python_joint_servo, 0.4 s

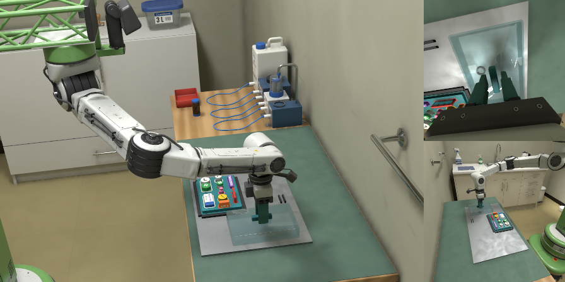R joints 64 81 -103 79 -97 76 16, 819 -187 858, 0 0 -100, 2 -100 0, 30. Torso joints 435. Base. Camera 598 -1555 1861, 6 88 -47, 99 -10 -7
arm.servo_j([1.111, 1.410, -1.798, 1.387, -1.690, 1.320, 0.287])
arm.gripper.move(0.030)
torso.move(0.435)
base.move(0.000, 0.000, 0.000)

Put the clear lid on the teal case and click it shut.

arm.gripper.move(0.000)
